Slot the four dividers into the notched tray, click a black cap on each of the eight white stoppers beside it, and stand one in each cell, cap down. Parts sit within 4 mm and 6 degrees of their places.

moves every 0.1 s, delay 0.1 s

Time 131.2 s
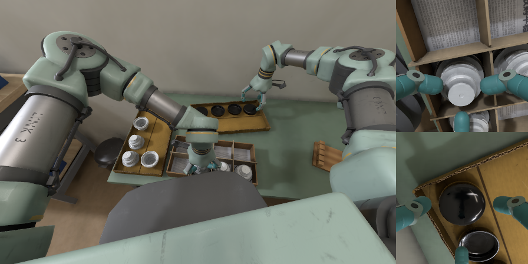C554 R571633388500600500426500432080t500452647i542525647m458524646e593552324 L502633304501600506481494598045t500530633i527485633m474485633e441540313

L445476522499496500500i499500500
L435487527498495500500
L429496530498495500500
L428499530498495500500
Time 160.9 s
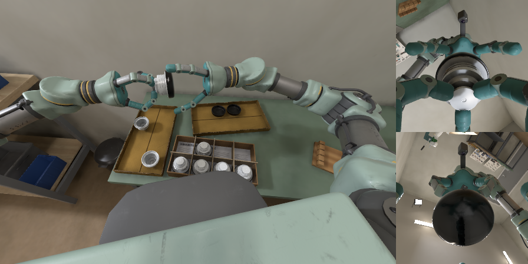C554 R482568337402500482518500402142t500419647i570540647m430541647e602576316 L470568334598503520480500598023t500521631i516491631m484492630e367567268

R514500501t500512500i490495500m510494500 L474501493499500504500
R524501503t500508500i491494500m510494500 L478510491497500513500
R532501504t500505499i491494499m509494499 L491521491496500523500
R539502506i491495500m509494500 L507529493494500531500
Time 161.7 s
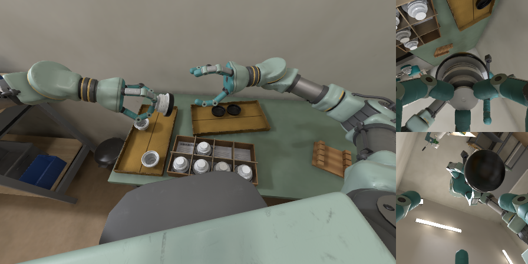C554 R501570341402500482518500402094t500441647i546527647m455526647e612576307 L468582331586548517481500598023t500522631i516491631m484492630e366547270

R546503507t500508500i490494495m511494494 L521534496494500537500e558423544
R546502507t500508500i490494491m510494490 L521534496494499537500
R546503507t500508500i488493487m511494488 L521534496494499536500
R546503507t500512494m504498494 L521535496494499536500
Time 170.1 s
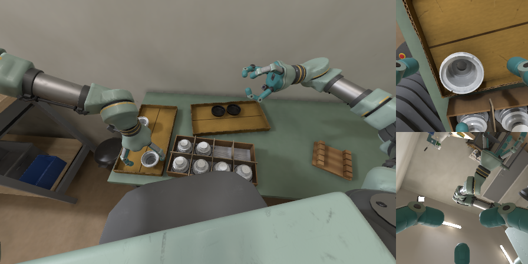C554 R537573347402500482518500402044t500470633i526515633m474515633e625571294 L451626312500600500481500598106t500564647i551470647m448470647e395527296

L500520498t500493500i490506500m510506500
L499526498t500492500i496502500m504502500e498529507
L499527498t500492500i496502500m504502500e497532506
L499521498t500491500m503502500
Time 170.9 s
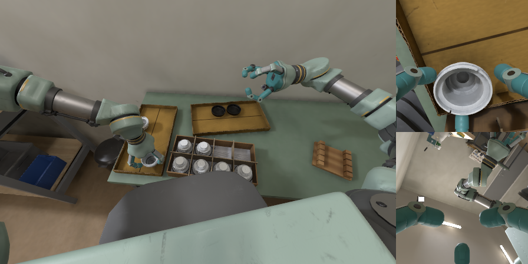C554 R537573347402500482518500402044t500470633i526515633m474515633e625571294 L451636311500600500481500598065t500547646i532482645m467481645e394538298

Li511494501m490494501
Li506497500m495497500
Lt500493500i496502500m505503500
Lt500496500i496502500m503502500
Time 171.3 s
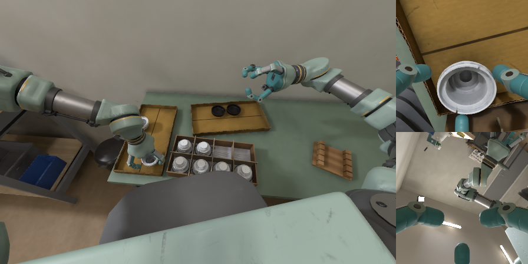C554 R537573347402500482518500402044t500470633i526515633m474515633e625571294 L451637311500600500481500598080t500548646i542476646m459476646e394538298

Lt500485498i481511496m519511496
Lt500495500i496502500m504502500
Lt500499500
Lt500484496i481511494m520511494
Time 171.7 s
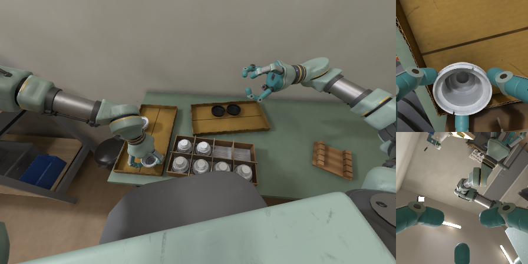C554 R537573347402500482518500402044t500470633i526515633m474515633e625571294 L451637311500600500481500598066t500541646i535480646m465479646e394538298

Lt500469489i463521482m537522482
Lt500461483i455526472m545526471
R502498499 Lt500463484i457525474m543525473
R510498500 Lt500466485i459524476m541524475
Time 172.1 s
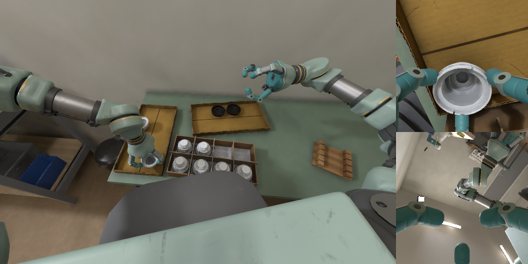C554 R537573347402500482518500402044t500470633i526515633m474515633e625571294 L451636311500600500481500598061t500538646i533481646m467481646e394538298

R512498501 L500493499t500468487i461523478m540523478
R506496500 L500480499t500469488i463523480m538522479
R491495497 L500462500501500499500t500470488
R472493493 L499444501501500497500i463522480
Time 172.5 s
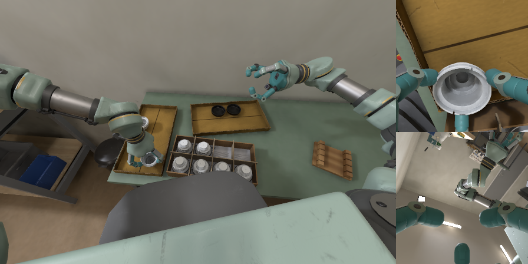C554 R540572348402500482518500402044t500470633i526515633m474515633e626571293 L451633311500600500481500598061t500538646i533480646m467480646e394536298

R457493490e490503513 L499436503502500490500
R450493489 L499437507503500481500t500470489i464522481m537522480
R448493488 L500444510505500473500
R447493488 L500453512506500469500t500471489
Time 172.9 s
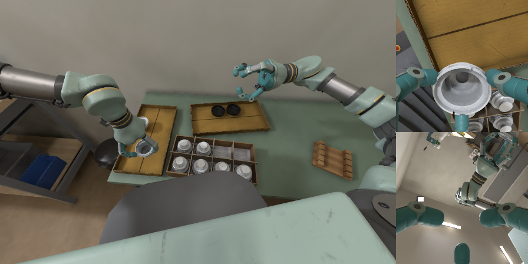C554 R527571345402500482518500402044t500470633i526515633m474515633e623571296 L451614313513599502481500598061t500538646i533480646m467481646e386526289

R447493489 L501459514506500467500
R448494489 L501462514506500466500
R449494489 L501463515507500466500e468533463
R449494489 L501464514507500466500e473533466
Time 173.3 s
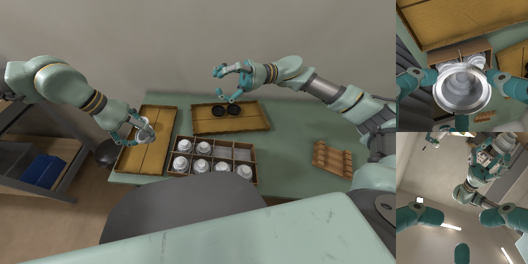C554 R510569342402500482518500402044t500470633i526515633m474515633e618574302 L454600318548587508482501598061t500538646i533480646m467481646e371533274

R450495489 L501465515507500466500
R453496489 L502465515507500466500
R460497491 L502465515507500466500
R469498492 L503465515507500465500
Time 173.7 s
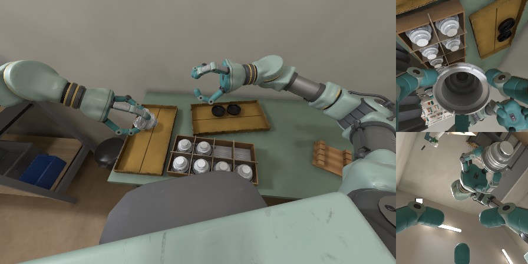C554 R493567339402500482518500402044t500470633i526515633m474515633e609576311 L455586324580558514482500598061t500538646i533480646m467481646e363546262

R480498495 L503465514507500465500
R489498496 L504466514506499465500
L509467515506499467500
L519470516506499469500
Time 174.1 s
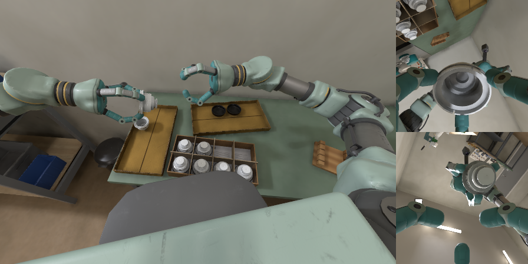C554 R487567338402500482518500402044t500470633i526515633m474515633e606576313 L457574330596523518482500598061t500538646i533480646m467481646e362560260

R501499499 L529475515505500475500
L535484511503500484500
L531492507
L521496503
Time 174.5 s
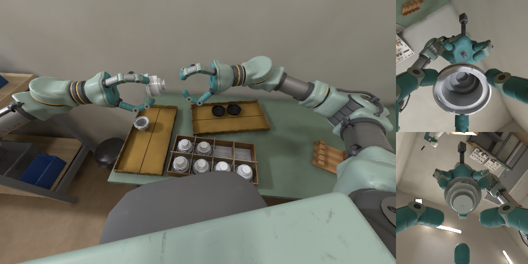C554 R487567338402500482518500402044t500470633i526515633m474515633e606576313 L466568334598501518482500598061t500538646i533480646m467481646e366570266

L510498500
hold
hold
hold
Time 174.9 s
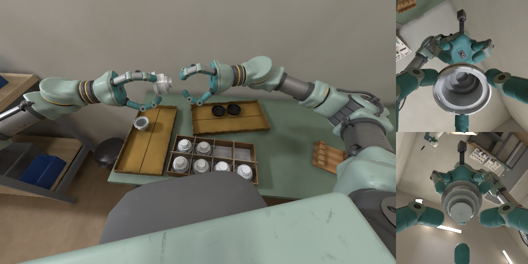C554 R487567338402500482518500402044t500470633i526515633m474515633e606576313 L469567335598500519481500598061t500538646i533480646m467481646e367570268

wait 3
R501499499 L502499499
hold
hold
R501499499
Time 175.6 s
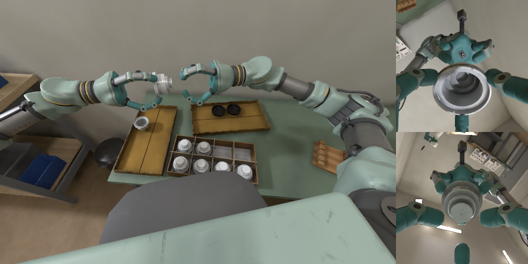C554 R487567338402500482518500402044t500470633i526515633m474515633e606576313 L469567335598500519481500598061t500538646i533480646m467481646e367570268

hold
Lm537521480
R499499498
R491499496500499500500
R481499495500498500500
R475498494
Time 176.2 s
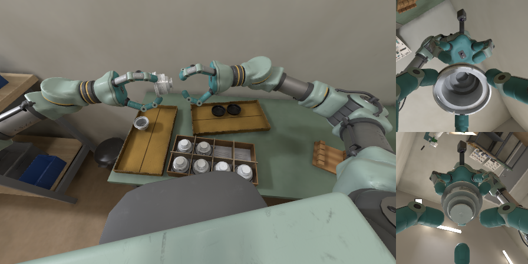C554 R486567338402500481519500402044t500470633i526515633m474515633e605576313 L469567335598500519481500598061t500538646i533481646m467480646e367570268

R476498495
R483498495
L501498498
hold
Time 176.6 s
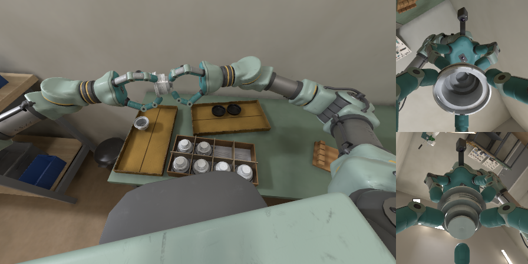C554 R479567336402500480520500402044t500470633i526515633m474515633e600576317 L469568335598500519481500598061t500538646i533481646m467480646e368570268

hold
hold
R500499499
Rt500509500i493496500m507496500
Rt500503499i497499499m503498499
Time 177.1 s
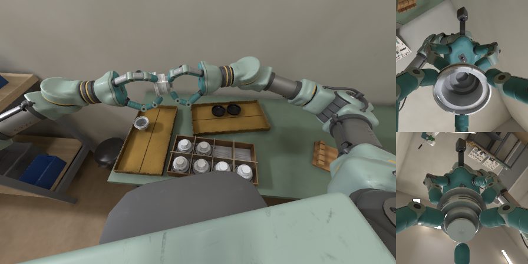C554 R479567336402500480520500402043t500470633i526515633m474515633e599576317 L469567335598500519481500598061t500538646i533481646m467480646e367570268

Rt500510495i488493493m512493493
Rt500498500i496498500m504497500
hold
Rt500502500i496498499m505498499
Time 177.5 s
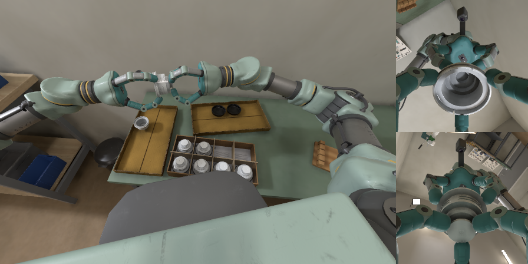C554 R479567336402500480520500402027t500477630i518510630m482510630e599576317 L469567335598500519481500598061t500538646i533481646m467480646e367570268

Rt500514493i484491488m516491488
Rt500521486i476486477m524486477
Rt500518488i476486478m524486478
Ri477487480
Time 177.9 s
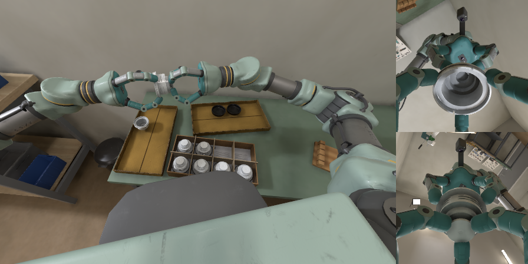C554 R478567336402500480520500402022t500479630i516509629m484509629e599576317 L469567335598500519481500598061t500538646i533481646m467480646e368570268

Rm523487481
Rt500516490i477487481m522487481
Rt500515490i478488482m521487482
Rt500515491i479488483m521488483
Rt500514491i479488484m520488484
Ri480489484
R501499499t500513492i480489485m519489485 Lt500476493i470518487m531517486
Lt500491498i488507497m513507497
Lt500501500i501500500m499500500
Lt500502500i501499500m498499500
Lt500502500i502499500m498499500
Lt500503500i503498500m497498500
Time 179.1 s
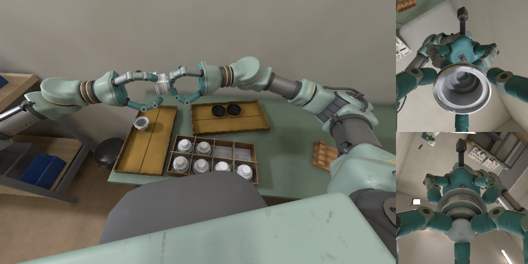C554 R479567336402500480520500402023t500479630i516510630m484509630e599576317 L469567335598500519481500598066t500541646i535479646m464479646e367570268

Lt500506500i506497500m495497500
hold
hold
hold
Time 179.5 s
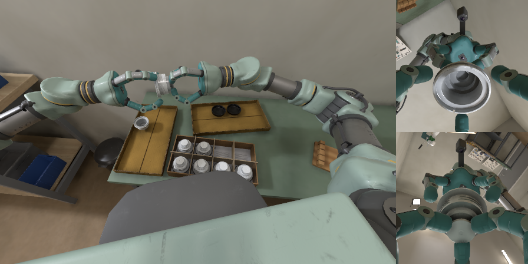C554 R479567336402500480520500402023t500479630i516510630m484509630e599576317 L469567335598500519481500598078t500547646i541476646m460477646e367570268

R502499499 L499499499
R512499501 L490499497
R526500505500500498500 L479500495500500501500
R539506513498500491500 L469507498499500507500
R547514521495501483500e525469490 L465516502497500514500
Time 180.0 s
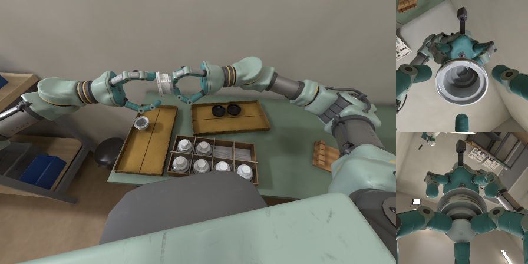C554 R482568337402501480520499402023t500479630i516510630m484509630e602576316 L467567334598500519481500598078t500547646i541476646m460476646e366570266

R547521527492502476500 L469524508496500522500
R545526530491503471500 L475529513495500526500
R542528531490504469500 L480532515495500529500
R540529531490505468500 L482533517494500530500
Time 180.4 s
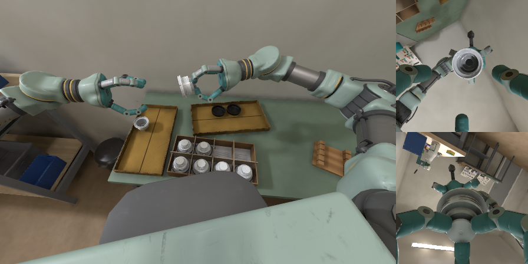C554 R498576346405525481516486402023t500479630i516510630m484509630e610562313 L455577337595524518482500598079t500547646i541476646m459476646e364560266

R539529531491507467500 L483533517494500530500e511466524
R539529531492508467500 L483533517494500530500e516467527
R539529531493510467500 L484533516494500530500e518469528
R539530531494511467500 L484534516495500531500e521471529
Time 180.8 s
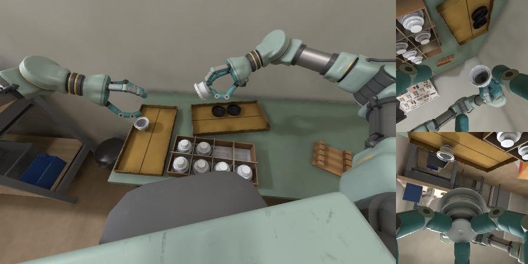C554 R512588357419556484501472404023t500479630i516510630m484509630e608552315 L449589343582555515482501598079t500547646i541476646m459476646e368550273

R538529531495512468500 L484534516495500531500e525473532
R538530531495512468500t500513491i480490485 L484534517495500531500e528474532
R537529530496513468500 L484534517495499530500e532478535
R537529530498514468500 L484534517495499530500e536479536
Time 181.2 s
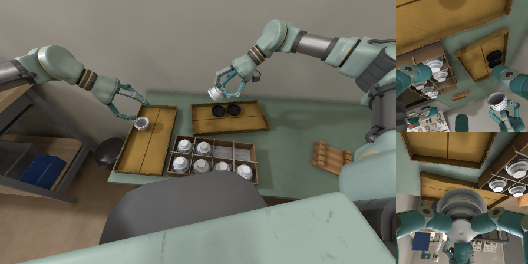C554 R523597366438578488480470407023t500479630i516510630m484509630e604546318 L444600347562578511482500598079t500547646i541476646m459476646e374543280

R537530530500515469500 L484534516494500530500
R537531530501516469500 L485534516494500530500
R537532530502516469500 L485533516495500530500
R536533530503516470500 L486532515496500529500
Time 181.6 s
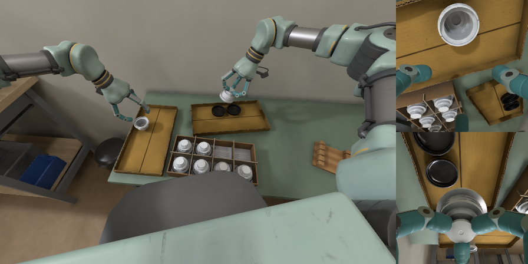C554 R536608377467594493456479413023t500479630i516510630m484509630e596541322 L438613353533594505482501598079t500547646i541476646m459476646e385537290

R530534525503513475500 L488527513497500524500
R522534518503510482500 L491520509497500518500
R512525509502506489500m520490486 L495512505498500511500
hold
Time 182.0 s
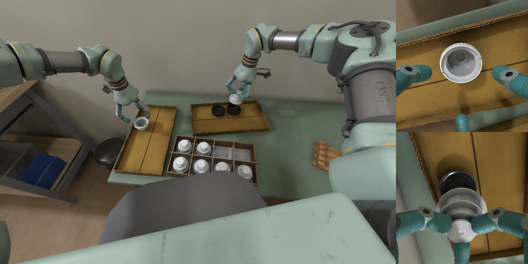C554 R548620386495600499439496421023t500479630i516510630m484509630e585541327 L433623358505600501481500598079t500547646i541476646m459476646e398536300

R501503499
L499499498
hold
hold
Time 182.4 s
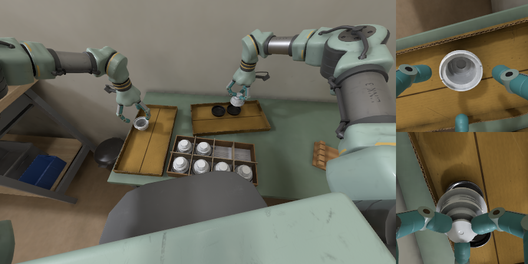C554 R549623387500600500437500423023t500480630i516510630m484510630e584543328 L432624358500600500481500598079t500547646i541476646m459476646e401536301

hold
Rt500513492i481490486m520491485
R499498498 L499499498
hold
R499498498 L499499498
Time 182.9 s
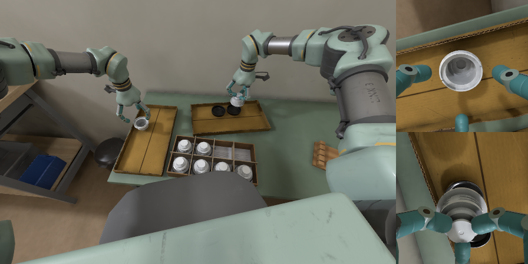C554 R549624387500600500437500423023t500480630i516510630m484510630e584543328 L432624358500600500481500598079t500547646i541476646m459476646e401536301

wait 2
R498509498
R496520497
R495528497501500500500
R495529498
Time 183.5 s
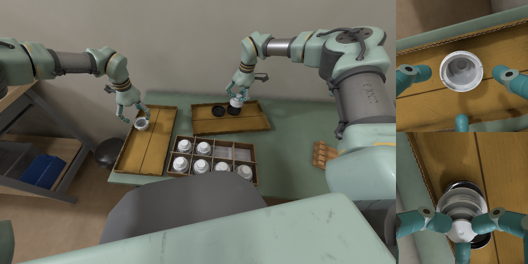C554 R549626387500600500437500423023t500480630i516510630m484510630e583545328 L432624358500600500481500598079t500547646i541476646m459476646e401536301

R497525498
R498520498
R499516498
R499514498
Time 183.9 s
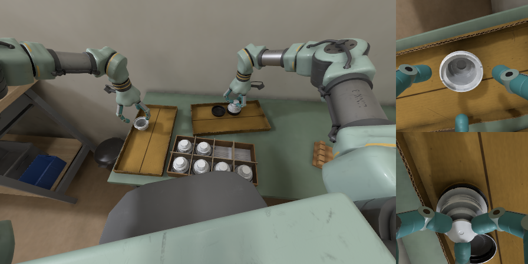C554 R548635387500600500437500423023t500480630i516510630m484510630e582550329 L432624358500600500481500598079t500547646i541476646m459476646e401536301

R500514498
R500518498
Rt500515492i479487484m520487483
R501517497t500516491i478486483m522487482
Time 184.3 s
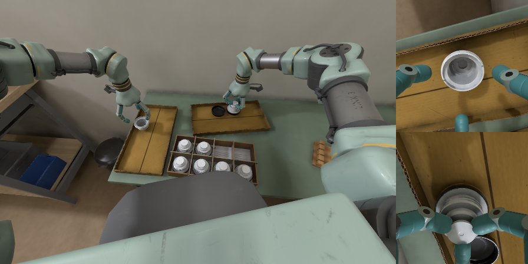C554 R548638388500600501437501423022t500480628i516510628m484510629e581552330 L432624359500600500481500598079t500547646i541476646m459476646e401536303

R501516497
Rm522487483
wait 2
R501501497
R501486496
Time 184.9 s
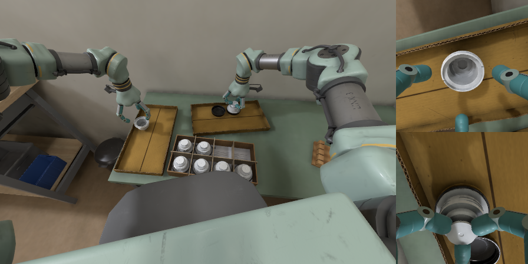C554 R548638389500600502436501423022t500480628i516510627m485510628e581553331 L432624360500600500481500598079t500547646i541476646m459476646e402537303

R501463495
R501442491499497500500
R500435474500491500500
R500445454500485499500e528458483
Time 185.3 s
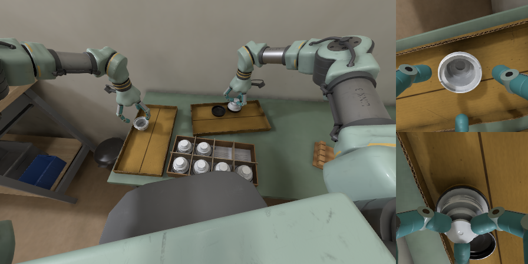C555 R547627385500600500438500422022t500479630i516509629m484509629e585543326 L432625358500600499481501598079t500547646i541476646m459476646e401536300

R500465437500479499500t500516489i479488483m521488483e536468478
R499483429499475500500e536478477
R500495424499472500500t500516490i480489484m520489484
R499498422499471500500
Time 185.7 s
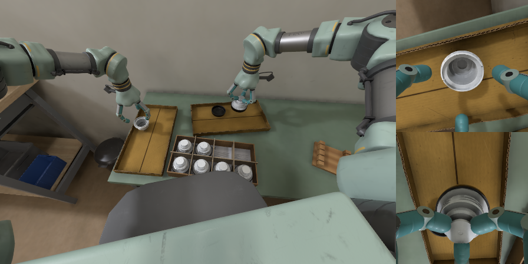C554 R548616370500600501454501411022t500479630i516509629m484509629e595534322 L432624359500600500481500598079t500547646i541476646m459476646e401536302

R499499421499471500500
R499498420499471500500
R499499421499471500500
R499500423499472500500
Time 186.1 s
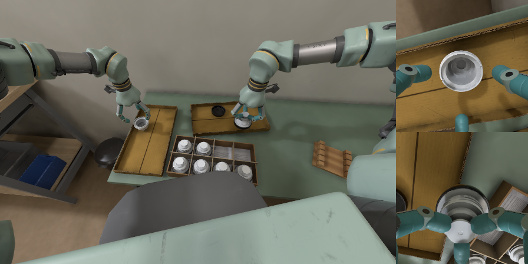C554 R547616341500600501490501401022t500479630i516509629m484509629e608532312 L432624359500600500481500598079t500547646i541476646m459476646e401536301

R499505434499476500500
R499508449499482500500t500515490i481489485m520489485e509512496
R499507468499489500500
hold
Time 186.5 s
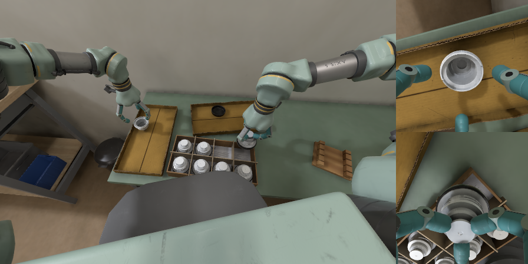C554 R547617323500600501514501401022t500479630i516509629m484509629e611533309 L432624359500600500481500598079t500547646i541476646m459476646e401536302

hold
hold
hold
R500510498503500501500 L499507498
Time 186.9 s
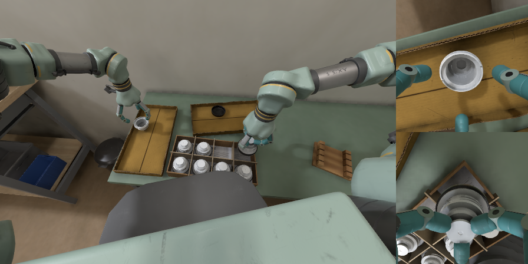C554 R547618319500600500519500402022t500479630i516509629m484509629e612535309 L432625359500600500481500598079t500547646i541476646m459476646e401536302

R501520498505500503500 L499516497
R501529497 L499525497
R501532498 L500527497
R500532499 L500524498501500501500
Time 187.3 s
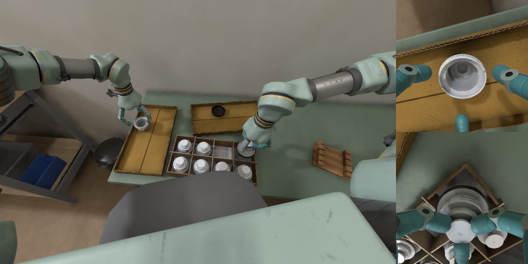C554 R547625319498600504519504402022t500479630i516509629m484509629e613539309 L432630358500600500481500598079t500547646i541476646m459476646e401539302

R499531499e497527506 L499520498
R499526498 L499512499
R499520498
R500511498
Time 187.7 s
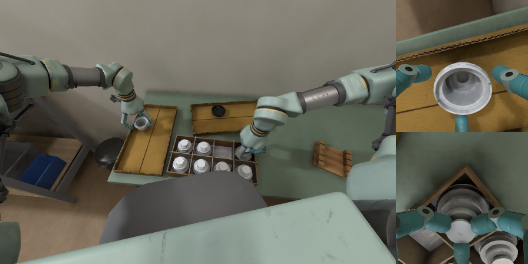C554 R547635318497600504519504402022t500479630i516509629m484509629e613546311 L432636358499600500481500598079t500547646i541476646m459476646e402543303

R500505499 L500499498
hold
hold
hold
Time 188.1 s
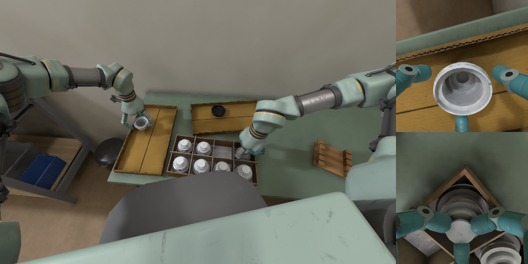C554 R547637319497600504519505402022t500479630i516509629m484509629e612549311 L432636358499600500481499598079t500547646i541476646m459476646e402544303

hold
Rt500508495i489493493m511494493 Lt500492500i493504500m507504500
Rt500500501i499500500m501500500 Lt500496500i495503500m505503500
Rt500499500i501500500m499500500 Lt500484497i479512495m521512495
Rt500498500i501501500m499501500 Lt500496500i496502500m504503500
Rt500497499i502501500m498501500 Lt500495500i494504499m507504499
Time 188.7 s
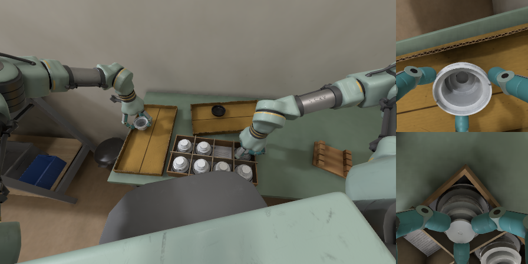C554 R547637319497600504519505402025t500478631i517510629m483510630e613549311 L432636358499600500481499598065t500541646i535480646m466480646e402544303

Rt500493501i506503501m494504501 Lt500480495i475514491m525514491
Ri508505503m492505503 Lt500466487i459523478m541524477
Rt500496502i510505504m491506504 Lt500462483i455525472m544526471
R499493499i509505504m495503502 Lt500464484i457524474m543525473
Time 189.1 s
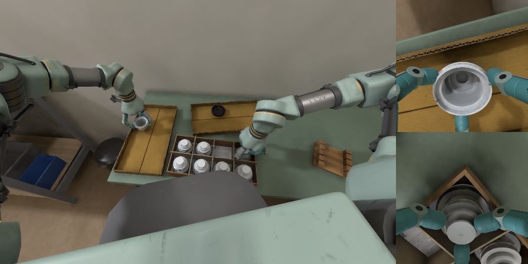C554 R547637319497600504519505402036t500471631i521512629m478512630e612549311 L432636358499600500481499598062t500540646i534481646m467481646e402544303

R499483498i509505505m499501501 Lt500466485i459524476m541524475
R497468500500500502500i505503504 L500491499t500468487i460523478m539524477
R494453502499500506500i498499500 L500478499t500469488i461523479m538524478
R487447505497500513500 L500459498500500498500i462522479
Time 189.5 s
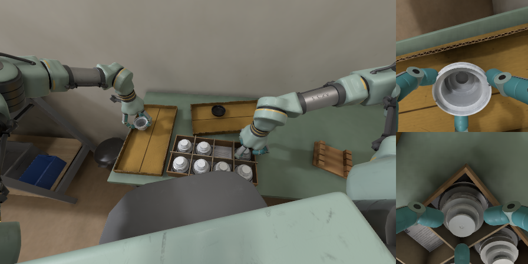C554 R547633318497600504518505402048t500470632i530518634m474515633e613546310 L432636358499600500481500598061t500539645i533480646m467480646e402543303

R479450508496499520500i496498499 L501442496501500495500m538523479
R473455511494499526500 L505434492502500489500
R470459513494499529500e516502482 L509437486504500480500
R469461514494500530500 L513445482505500473500t500470489i462522480m537523480
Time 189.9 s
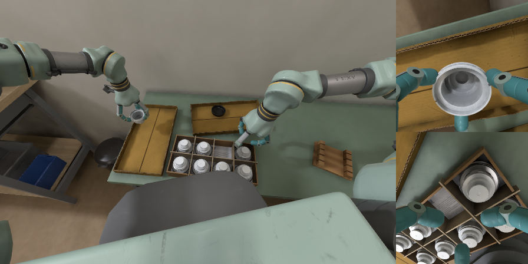C554 R539615322474597499518504402044t500470632i526515633m474515633e621543302 L433618357506600502481499598061t500539646i533480646m467480646e395532297

R469461515494500530500 L514454479506500468500
R468462515494500530500 L515460479506500466500
R469462515494499530500 L515463478506500466500
R469462514494499530500 L516464479506500466500
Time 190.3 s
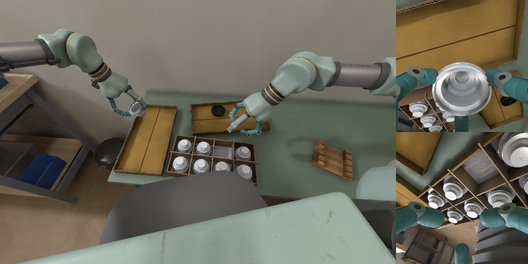C554 R529603327444583492518503402044t500470632i526515633m474515633e624546299 L439603351540591508481500598061t500539646i533480646m467480646e379536285

R469462514493499530500 L516463479506501465500
R469463513493500530500 L516464479506500465500
R469463514493500531500 L516464479507500465500e475533469
R468463514494500531500 L517465478507500466500
